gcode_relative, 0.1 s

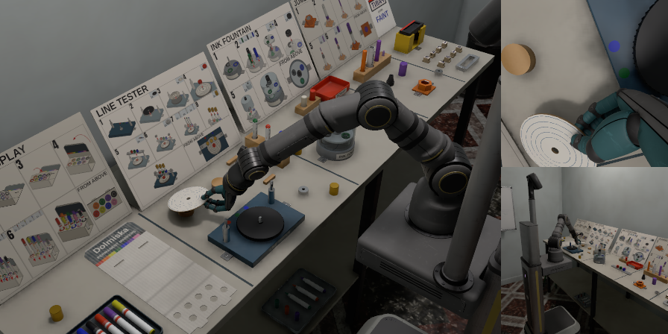R 556 319 904, 89 30 -34, -32 -11 -94, 0, tips 13 37 102, 19 46 104, 6 46 104. Base. Camera -266 1132 1920, 50 -61 -62, -78 -63 -1

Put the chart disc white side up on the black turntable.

G91 G1 X-19.8 Y-4.9 Z8.6 A0.0 B0.1 C-1.2 S0.0
